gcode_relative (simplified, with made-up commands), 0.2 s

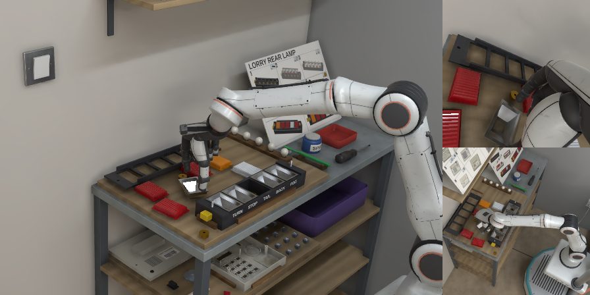R 711 175 85, 0 1 -100, 95 -32 0, 59, tips 21 11 177, 21 122 178, 9 62 105, -14 57 94, -30 55 85. Camera -462 1258 969, 63 -63 -45, -68 -73 7

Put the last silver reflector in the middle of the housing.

G91 G1 X2.3 Y-0.4 Z-1.4 A0.0 B-0.3 C-0.7 S59.6
